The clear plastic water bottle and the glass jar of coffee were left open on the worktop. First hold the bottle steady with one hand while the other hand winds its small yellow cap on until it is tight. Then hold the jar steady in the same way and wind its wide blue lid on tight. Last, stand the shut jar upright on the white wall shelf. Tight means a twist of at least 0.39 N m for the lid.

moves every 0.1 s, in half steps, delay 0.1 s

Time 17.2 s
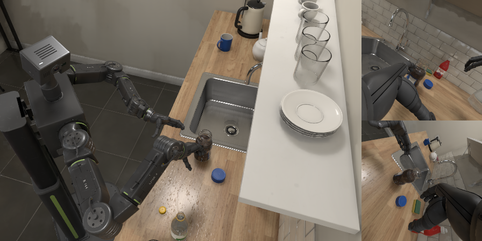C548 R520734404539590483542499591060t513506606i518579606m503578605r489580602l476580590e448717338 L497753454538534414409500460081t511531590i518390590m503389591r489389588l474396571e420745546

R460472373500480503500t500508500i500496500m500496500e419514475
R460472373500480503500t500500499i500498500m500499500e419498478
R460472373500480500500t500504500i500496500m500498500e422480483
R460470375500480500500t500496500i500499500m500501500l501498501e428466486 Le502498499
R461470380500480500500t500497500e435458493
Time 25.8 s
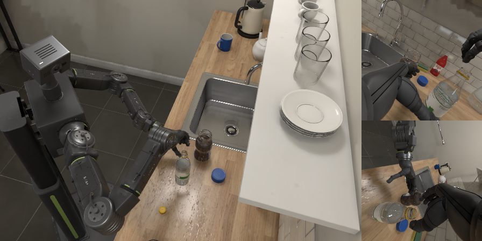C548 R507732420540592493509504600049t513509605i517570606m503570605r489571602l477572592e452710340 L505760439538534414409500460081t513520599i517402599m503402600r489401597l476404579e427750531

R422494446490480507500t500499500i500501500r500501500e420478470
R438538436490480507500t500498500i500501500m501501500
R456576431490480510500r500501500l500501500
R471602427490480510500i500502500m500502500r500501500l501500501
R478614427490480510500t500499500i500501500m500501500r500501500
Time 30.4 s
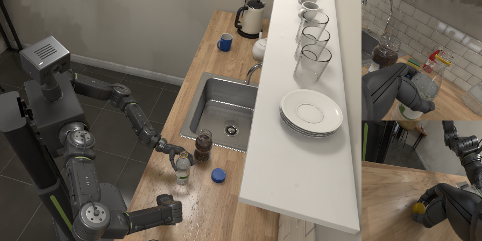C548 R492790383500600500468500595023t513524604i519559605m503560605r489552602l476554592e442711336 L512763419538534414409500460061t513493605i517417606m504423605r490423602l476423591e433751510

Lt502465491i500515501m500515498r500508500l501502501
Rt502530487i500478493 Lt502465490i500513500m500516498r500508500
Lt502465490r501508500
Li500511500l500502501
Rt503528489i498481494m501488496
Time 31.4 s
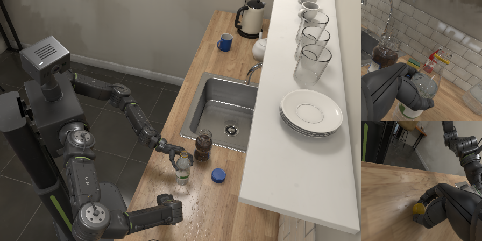C548 R492789383500600500468500595023t512522604i518558605m503559605r489552602l477553592e442711336 L513763419538534414409500460053t513490605i517425607m503424605r490425602l477426592e433751510

R498404521 L496502501500500500500
R499386533 L497502502
R499376543t503528489i499482494m501489496 L498502501
R501372549
R500370550e512484506 Lt499466490m500516498r500509500
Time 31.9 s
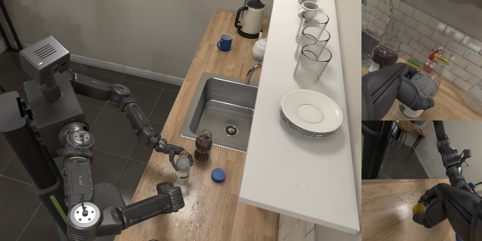C548 R492770387500600500468500595023t513522604i517558605m503559605r489552602l477553592e438708335 L512763419538534414408500460053t514490605i518425607m504424605r490425602l477426592e433752510

R499368553e521468512
R499368553e525462514
R501368554e527444520
R503376555e530432527
R510386557e531420535
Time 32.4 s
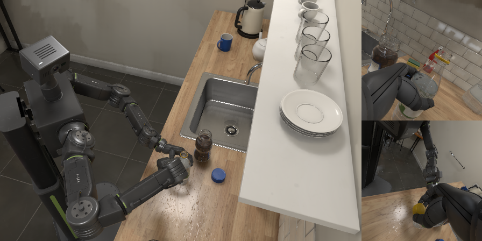C548 R493740398500600499468501595023t513522604i517558605m503559605r489552602l477553592e442699338 L512763419538534414408500460053t514490605i518425607m504424605r490425602l477426592e433752510

R525412564e547438540
R548446569e568464544
R568484572e581476552
R582514571e581470562
R576532563e569468563
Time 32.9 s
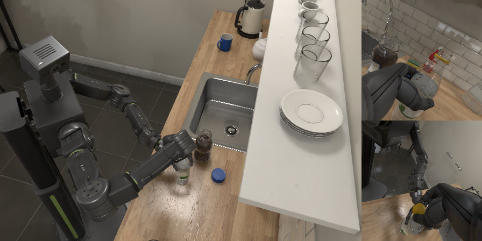C548 R499726410500600499468501595023t513522604i517558605m503559605r489552602l477553592e452690345 L512763419538534414409500460053t514490605i518425607m504424605r490425602l477426592e433752510

R560540550e558478554 L497502502
R537538533e537492533
R519532516 Lt498466490i500509500
R506520505t502528489
hold
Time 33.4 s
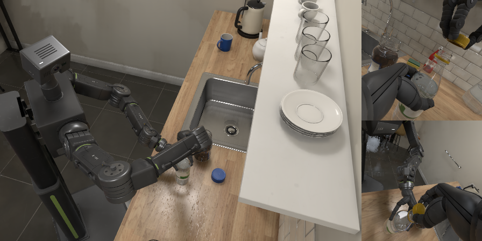C548 R511733420499600499468500595023t513522604i517558605m503559605r489552602l477553592e462685355 L512763419538534414409500460053t514490605i518425607m504425605r490425602l477427592e433752510

hold
hold
R498500501
hold
hold
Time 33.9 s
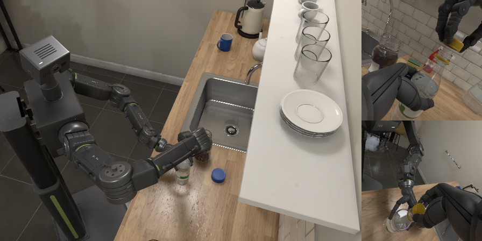C548 R511735420500600500468500595023t513522604i517558605m503559605r489552602l477553592e463686355 L512763419538534414408500460053t513490605i518425606m504424605r490425602l477427592e433752510

R497502500
R498506501
R498512501
R498514501
R496514501
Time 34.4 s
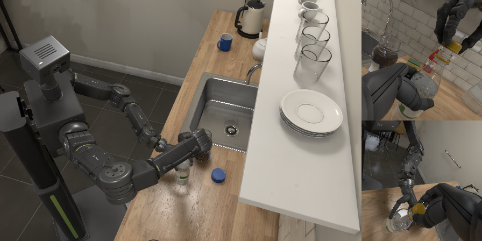C548 R512736420500600500468500595023t513522604i517558605m503559605r489552602l477553592e463686355 L512763419538534414408500460053t513490605i518425606m504425605r490425602l477426592e433752510

R496512501t501528489m501488496
Lt497466490l501500500
Ri500481494
hold
Ri500482494
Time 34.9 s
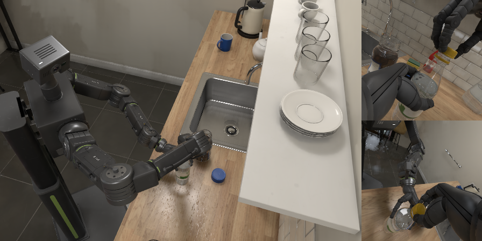C548 R512738420500600500468500595023t511522604i517558605m503559605r489552602l477553592e463687354 L512763419538534414408500460053t513490605i518425606m504425605r490425602l478426592e433752510

hold
Rt504527490
R498500501
R498504501
R497504502500522500500t504526491i499484495m501488496
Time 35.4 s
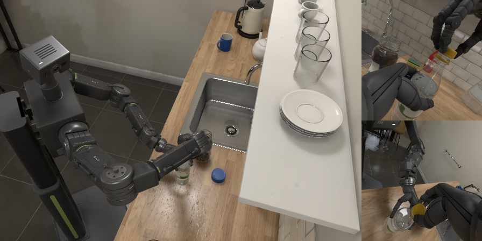C548 R512738420500600500468500595023t511522604i518557605m503559605r489552602l477553592e463688354 L512763419538534414408500460052t513490605i518425606m504425605r490425602l478426592e433752510

R496504501500564500500
R494502502500602500500m501489496e440506452
R495502504500624500500
R494502505500630500500t504525491i499485495 Li500508501r501509500l499501500
R496500505500634500500t505526490e420336567
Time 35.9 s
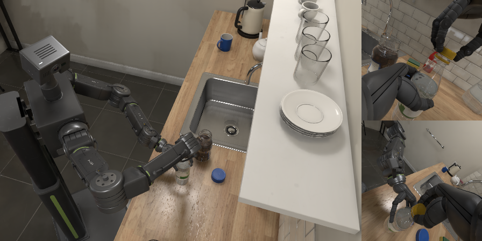C548 R512739420500600500514501599023t510522604i518557605m503559605r489552602l477553592e456687349 L512763419538534414408500460052t513490604i518425606m504425605r490425602l478426592e433752510

R495500504502622499500e432318613
R495500504502602499500t506527490i499485495e448338638
R495502504500584500500t506529489i499483495e468390618
R496502501500574500500
R497502502498582501500e502474543
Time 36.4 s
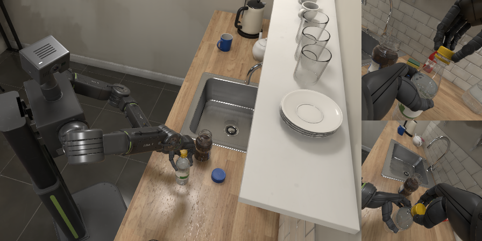C548 R511739421499600500582500557023t512522604i518557605m503559605r489552602l477553592e442657368 L512763419538534414408500460053t513490604i518425607m504425605r490425602l477427592e433752510

R498502501499594498500t505527489i498482494m501488496e521494525
R501502502499592498500t502515496i499490498m501493498e531504515
R501500502499562496500t500501500i500499500m500499500
Rt499499500i501501500m499500500r500501500l500501500
R498500501499510498500t500498500i500501500m500501500r500502500l500502500
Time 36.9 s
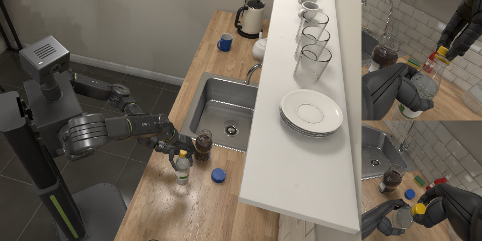C548 R512739421500600501600500502025t512522604i518558606m503560605r489552602l477553592e445654373 L512763419538534414408500460053t512491604i518425607m504425605r490425602l477427592e433752510

Rt500498500i500502500m500501500r500503500l500503500
Rt500497500i500502500m500502500r500503500l500503500
Rt501492500i500507500m500507500r500512500l500510500
Ri499507499m500508499r500512500l500511500
Ri499504500m500504500l500510500
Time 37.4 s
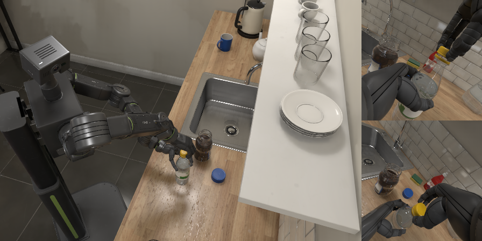C548 R512739421500600500600500498034t511517605i519563606m503565606r489557602l476559592e445654374 L512763419538534414408500460053t512491604i518425607m504425605r490425602l477427592e433752510

Ri499500500m500499500
R497500500500480500500m500497500e508530457
R496498498498440501500e509582391
R495500496500402503500 Lt499465490i499508500m501515498l501500500
R496498495500378500500
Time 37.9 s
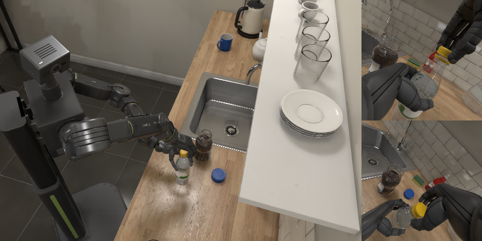C548 R511739421500600500600500508042t512512604i518566606m503567605r489566602l476568592e446658368 L512763419538534414408500460053t512491604i518425607m504425605r490425602l477427592e433752510

R498498497502370499500
R500498503502366499500
R500498503502366499500 Lt499465491m500515498l500502501
R498500501502366499500e571640485
R498500497500368500500e566562518
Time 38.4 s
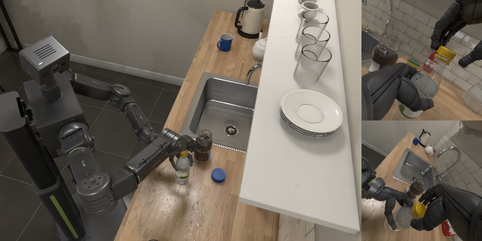C548 R511739420499600500555501583041t512512604i517566606m503566605r489566602l476568592e451690345 L512763419538534414409500460053t513490604i518425607m504425605r490425602l478426592e433752510

R498498497500370500500
R498498501502384499500 Ll501500500
R499496506502422499500
R498498504502460499500
hold
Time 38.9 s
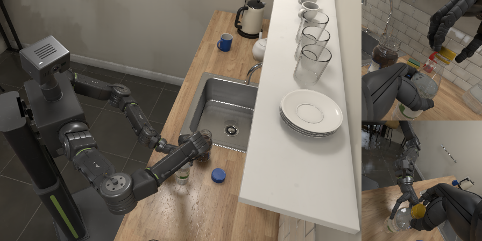C548 R512739420500600500473500596041t512512604i517566606m503566605r489566602l476568592e464694352 L512763419538534414408500460053t513490605i518425607m504425605r490425602l478427592e433751510

R497500500500498500500t500505500i500494499m500496500r500496500l501497500 Lr500508500l499501500
Rt500510500i500489499m500490500r500490500l501491500
Rt500512500i500489500m500488500r500489500l500489500
Rt501507499i500497500m500499500r500494500l500493500
R496498501t502519495i500492498m501499499r500498500
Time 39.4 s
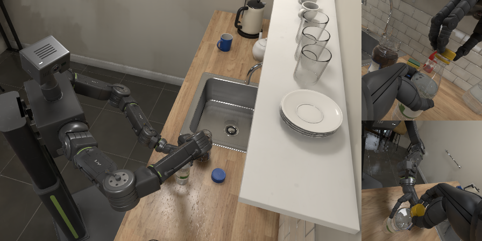C548 R512739420500600500468500595027t512519605i518558605m503558605r489558602l477560592e465693353 L512763419538534414409500460053t513490605i517425607m504425605r490425602l477427592e433752510

Rt503531487i499485494m501495497
R496498501500516500500t503531487i499483494m501492497
R497500500497556500500t502525491i499484495m500490497r500499500l500498500
R497500500497596500500r500497500l500497500e455550449
R496500501499620498500e445548446
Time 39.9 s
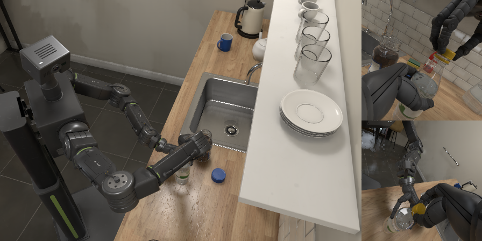C548 R512739420499600500477500597023t512523604i517558605m503560605r489556602l477557592e463695351 L512763419538534414409500460053t513490605i517425607m504425605r490425602l477427592e433751510

R495498506502628499500t503527489i500482494m501489497e437488462
R498498507502632499500t504530487i500480493m501488496e437416492
R498500504502634499500t504532486i499480493
R497500502502634499500
R497500502502632499500
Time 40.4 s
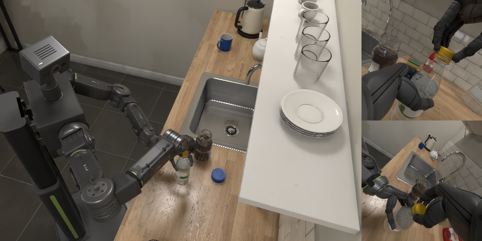C548 R512739420499600499563501578022t512523604i519556605m503560605r489553602l477555592e451689345 L512763419538534414408500460053t513490605i517425607m504425605r490425602l477427592e433752510

R496500505500630500500e506382595
R499500506500616497500t505530486e527428580
R501500504500578497500t504528488i499482494
Rt504527489
hold
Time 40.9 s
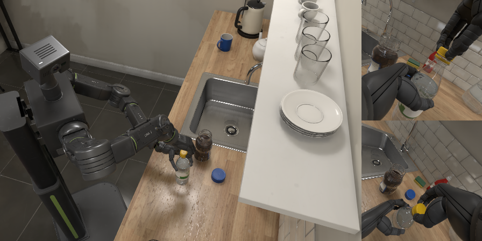C548 R512739421500600501600500503022t512523604i519557605m503560605r489553602l477555592e450666361 L512763419538534414408500460053t513490605i518425607m504425605r490425602l477427592e433752510

Rt504526490i498483495m500489497
Rt503519493i498486496m500491497
Rt503518494i498488496
Rt501508498i499494498m501496499
Rt499500500i501500500m501500500
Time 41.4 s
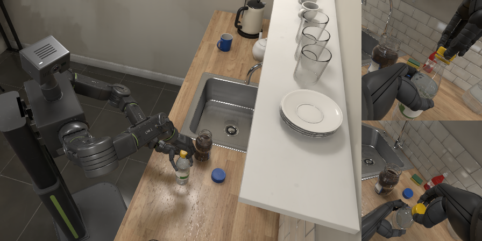C548 R512739421500600501600500498023t513523604i518557605m503560605r489553602l477555592e451665362 L512763419538534414408500460053t513490605i518425607m504425605r490425602l477427592e433752510

Rt499499500i501501500m500501500r500501500l500501500
Rt500499500i501501500m500502500r500503500l500503500 Li500507501m499515498r500509500l501501500
Rt500499500i500501500m500502500r500504500l500504500
Rt500496500i500503500m500504500r500506500l500506500
Rt500490500i499509500m500508500r500510500l500512500
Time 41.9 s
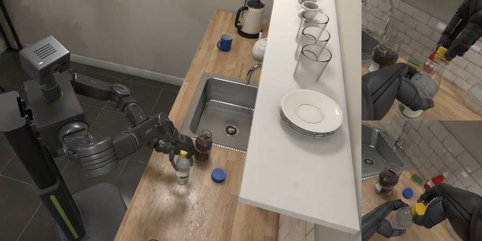C548 R512739421500600500600500498028t513520604i519560605m503563605r489556602l477557592e451665362 L512763419538534414408500460053t513490605i518424607m504425605r490425602l478427592e433752510

Rt500491500m500506500r500510500
Rt500495500i499504500m500502500
R497498500500498500500i499500500m500498500
R497498500500466500500
R494498499500424500500
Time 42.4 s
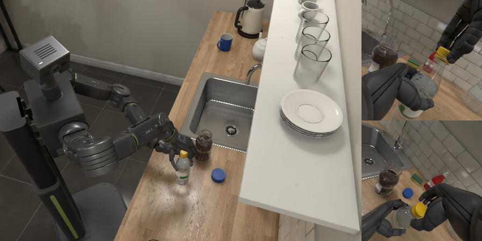C548 R512739421500600500600500498044t513512604i518568606m503568605r489567602l477569592e451665362 L512763419538534414408500460053t513490605i518424607m503425605r490425602l478427592e433752510

R495498496500390500500
R495498496500374500500
R498498497500368500500
R500498500500366497500
R498500501502368499500e562658476
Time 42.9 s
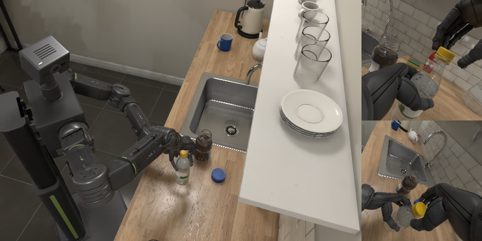C548 R511739420499600500578501563043t513512604i518567606m503567605r489567602l477569592e449683347 L512763419538534414409500460053t513490605i518424607m503425605r490425602l478427592e433752510

R496498498502372499500e562594506
R496500495500374500500
R498498494500372500500
R498498501502394499500
R499498506503434500500 Ll499501501
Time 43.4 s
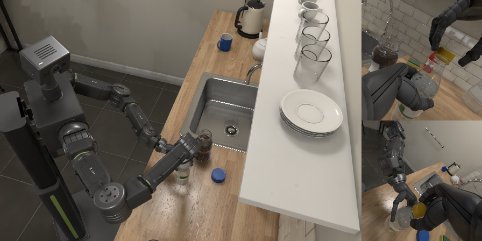C548 R511739419500600499496501600043t513512604i518567606m503567605r489567602l477569592e460699347 L512763419538534414409500460053t513490605i518424607m503425605r490425602l478427592e433752510

hold
R497498500t500501500i500499500m500499500r500499500l500501500
Rt500505500i500495500m500495500r500495500l500497500
R497498500i500495500m500495500
Rt500505500i500494500m500495500r500495500
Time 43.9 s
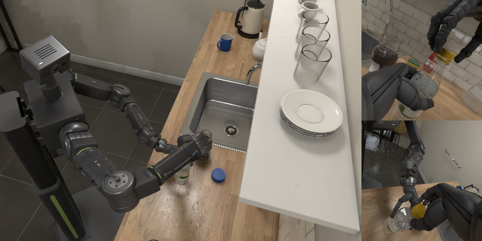C548 R512739419499600500468499595040t513513604i518566606m503565605r489566602l477569592e464694352 L512763419538534414409500460053t513490605i518424607m503425605r490425602l477427592e433752510

Rt500504500i500494500m500495500r500495500l500497500
Rt500504500i500494500m500495500r500495500l500497500
Rt500504500i500494500m500500499r500495500l500497500
Rt500504500i500498500r500495500l500497500
Rt500506499i500495499m500496499r500495500l500494500
